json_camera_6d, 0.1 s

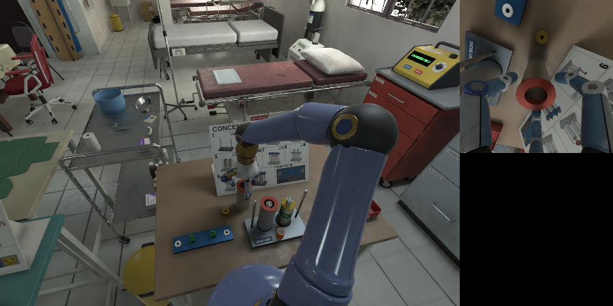R 54 129 797, 1 73 69, -13 -68 72, 70, tips 0 -43 146, 37 22 146, -38 22 147. Base. Camera 761, 0 -73 -69
{"arm": {"position": [0.054, 0.129, 0.797], "rotation": [-0.992, 0.091, -0.087, -0.126, -0.679, 0.723], "gripper": 0.070, "thumb": [0.000, -0.043, 0.146], "index": [0.037, 0.022, 0.146], "middle": [-0.038, 0.022, 0.147]}, "base": [0.000, 0.000, 0.000]}

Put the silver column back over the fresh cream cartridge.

{"arm": {"position": [0.054, 0.133, 0.801], "rotation": [-0.991, 0.095, -0.091, -0.131, -0.680, 0.722], "gripper": 0.053, "thumb": [0.000, -0.033, 0.146], "index": [0.028, 0.017, 0.146], "middle": [-0.029, 0.017, 0.147]}, "base": [0.000, 0.000, 0.000]}
